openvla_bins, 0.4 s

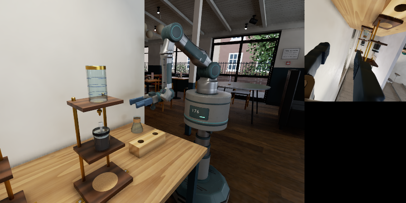R -86 20 818, -75 29 -60, 66 20 -73, 66. Camera 456, 1 -97 -25

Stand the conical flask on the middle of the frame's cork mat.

130 149 194 128 128 128 187
